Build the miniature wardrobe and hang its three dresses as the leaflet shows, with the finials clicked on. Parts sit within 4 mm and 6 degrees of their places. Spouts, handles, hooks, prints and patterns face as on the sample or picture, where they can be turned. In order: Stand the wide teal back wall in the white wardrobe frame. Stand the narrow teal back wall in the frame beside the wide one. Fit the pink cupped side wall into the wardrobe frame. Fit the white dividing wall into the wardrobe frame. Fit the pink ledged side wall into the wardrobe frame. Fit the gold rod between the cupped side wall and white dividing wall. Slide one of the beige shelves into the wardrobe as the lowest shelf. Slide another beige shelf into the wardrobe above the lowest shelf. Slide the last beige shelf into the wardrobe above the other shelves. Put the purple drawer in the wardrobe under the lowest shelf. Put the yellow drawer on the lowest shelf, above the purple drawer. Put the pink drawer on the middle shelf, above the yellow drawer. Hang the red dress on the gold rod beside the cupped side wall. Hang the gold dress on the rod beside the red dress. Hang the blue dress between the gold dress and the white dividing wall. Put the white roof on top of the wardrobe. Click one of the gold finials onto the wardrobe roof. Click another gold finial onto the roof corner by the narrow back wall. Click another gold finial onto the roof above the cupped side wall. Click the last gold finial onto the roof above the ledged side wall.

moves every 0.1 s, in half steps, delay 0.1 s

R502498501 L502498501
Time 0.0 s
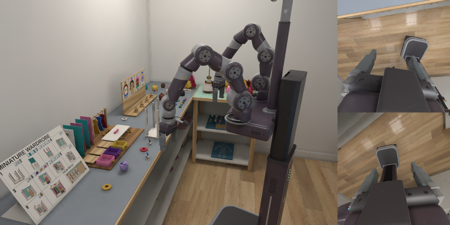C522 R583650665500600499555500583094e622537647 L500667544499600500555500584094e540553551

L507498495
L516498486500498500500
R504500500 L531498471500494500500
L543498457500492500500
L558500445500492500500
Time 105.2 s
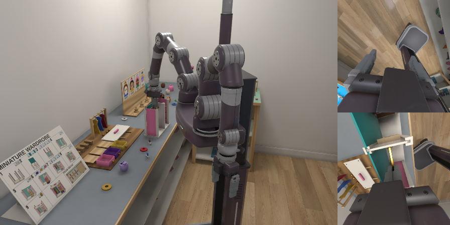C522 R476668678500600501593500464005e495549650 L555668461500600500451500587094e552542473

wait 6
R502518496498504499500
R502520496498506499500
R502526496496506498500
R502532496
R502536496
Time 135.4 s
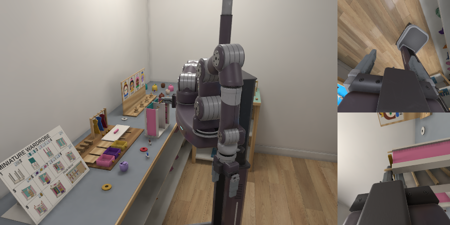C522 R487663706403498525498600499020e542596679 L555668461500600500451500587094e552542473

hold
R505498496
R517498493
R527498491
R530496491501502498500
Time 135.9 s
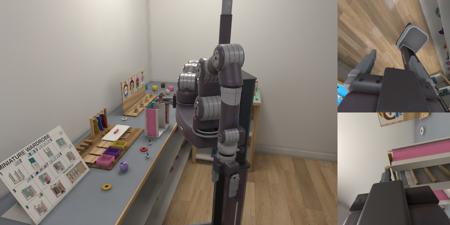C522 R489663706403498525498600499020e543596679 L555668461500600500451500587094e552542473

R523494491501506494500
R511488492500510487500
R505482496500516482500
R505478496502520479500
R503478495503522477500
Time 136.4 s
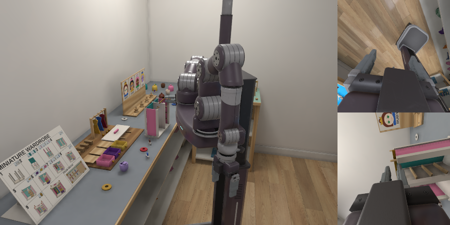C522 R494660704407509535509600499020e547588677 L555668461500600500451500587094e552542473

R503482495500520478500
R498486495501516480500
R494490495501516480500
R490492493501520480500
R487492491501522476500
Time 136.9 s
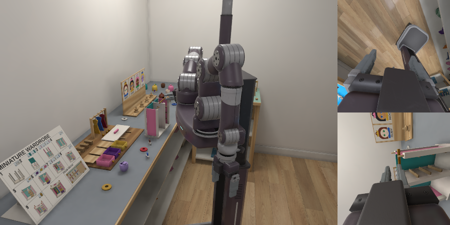C522 R495657703418526551529596497020e544573673 L555668461500600500451500587094e552542473

R485492490502524474500
R483492489502526474500
R485492490500526473500
R488492489500526473500
R489490490500526473500
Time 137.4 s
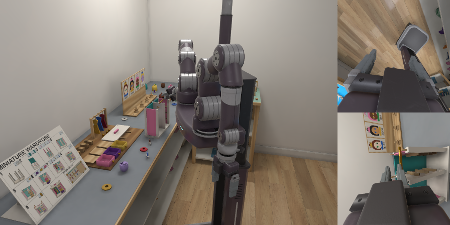C522 R491655701441544568551585489020e528561669 L555668461500600500451500587094e552542473

R489490490502524474500
R489492490501522476500
R492492494500518482500
R495494497496510487500
R497498501491504486500
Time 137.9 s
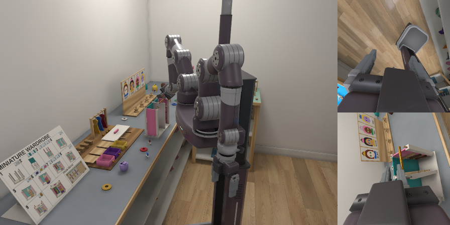C522 R489653698466554577565573478020e508553660 L555668461500600500451500587094e552542473

R498502504485500485500
R498502504479496484500
R498502504473494483500
R498502504470494480500
R498502504470494480500
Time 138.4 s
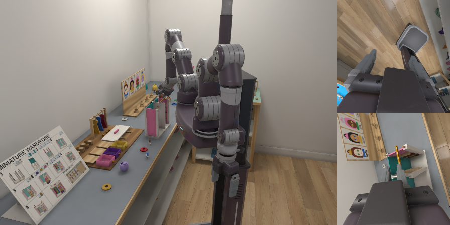C522 R489654699474571565575557468020e508544653 L555668461500600500451500587094e552542473

R498502504467492481500
R499502506467492481500
R499502506467492481500
R500504504467492481496
R498504504466490482500
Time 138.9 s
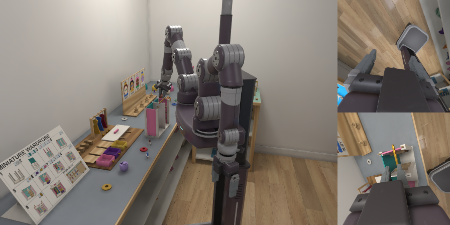C522 R488655701485591538586531460020e509539649 L555668461500600500451500587094e552542473

R499504502466490482500
R499502502467490485500
R498502504471492487500
R499502502476494490500
R500502500482494491500
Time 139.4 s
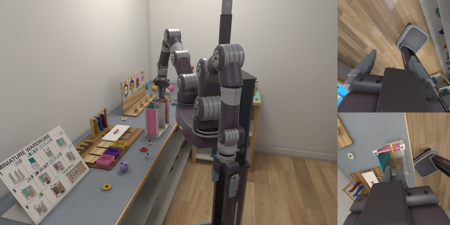C522 R487656702496600509592507463016e507544654 L555668461500600500451500587094e552542473

R500500500488496494500
R500498500493498496500
R501498498496500498500
hold
hold
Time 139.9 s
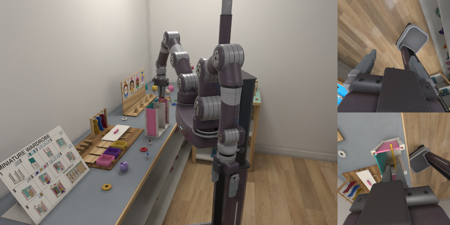C522 R488656703500600500594500465016e506548657 L555668461500600500451500587094e552542473

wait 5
R501510498500498500500
R503522499
R504528500
R503528499500498500500
R502524496
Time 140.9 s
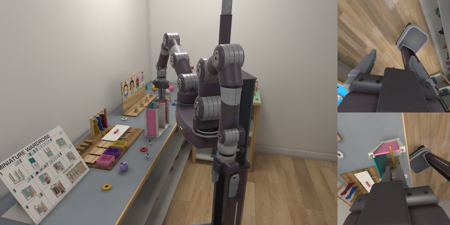C522 R488661703500600500594500466016e505550659 L555668461500600500451500587094e552542473

R501518498
R501512498
R499508497
hold
hold
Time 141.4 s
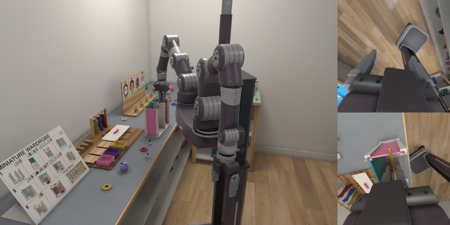C522 R488666702500600499594500466016e505553661 L555668461500600500451500587094e552542473

R501496498500500500484
hold
hold
hold
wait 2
R499488497
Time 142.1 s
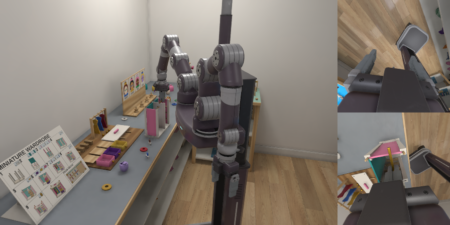C522 R489665702500600499594500466005e505553661 L555668461500600500451500587094e552542473

R498480495
R493482483
R484488469
R474494455
R469500443499500502500
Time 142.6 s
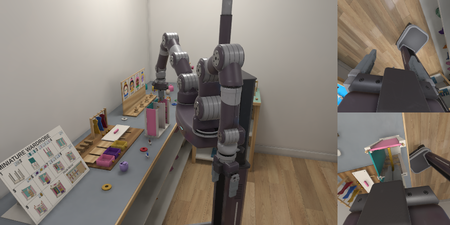C522 R486662698500600500594500466005e504550658 L555668461500600500451500587094e552542473

R466502435
R466500435499502502500
R471500444
R477502454
R484504469
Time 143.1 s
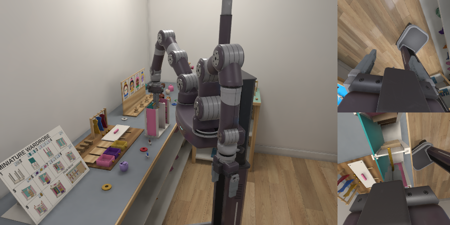C522 R478663682500600500594500465005e498545651 L555668461500600500451500587094e552542473

R492506480
R497506489
R497504494
hold
hold
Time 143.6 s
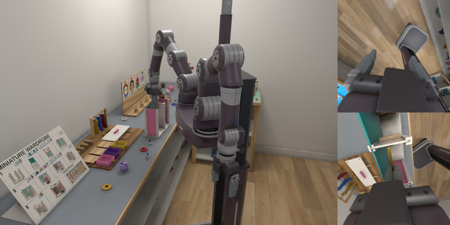C522 R476664678499600499594500465005e496545649 L555668461500600500451500587094e552542473

R501498498
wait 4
R501498498502500501500
hold
hold
hold
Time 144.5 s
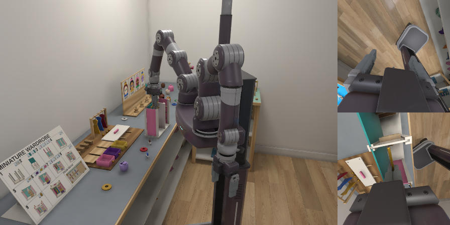C522 R476664678499600500594501465005e496545649 L555668461500600500451500587094e552542473

R502506501
R504512500
R503518499
R501520498
R499516497
